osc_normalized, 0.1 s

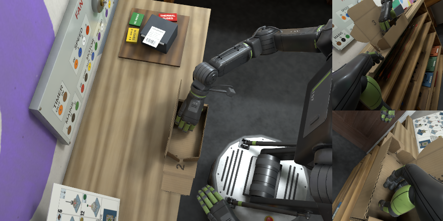R 425 28 818, 12 0 -99, 1 100 0, 30, tips 14 23 124, 20 67 125, 4 70 125, -13 70 121, -28 72 109. L 249 292 805, 25 -26 -93, -73 59 -35, 96, tips 14 26 114, 21 -121 115, 4 -121 116, -12 -122 112, -28 -117 93. Base. Camera 378 484 1973, 12 -38 -92, -95 -31 1

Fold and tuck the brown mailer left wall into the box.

[0.000, 0.000, 0.000, 0.000, 0.000, 0.000, 0.36, 0.000, 0.000, 0.000, 0.000, 0.000, 0.000, 0.000, 0.000, 0.000, 0.000, 0.000, 0.000, 0.000, 0.000, 0.000, -0.027, 0.011, -0.018, 0.011, -0.010, -0.002, -1.00, 0.000, 0.000, 0.000, 0.000, 0.000, 0.000, 0.000, 0.000, 0.000, 0.000, 0.000, 0.000, 0.000, 0.000, 0.000, 0.000, 0.000, 0.000]
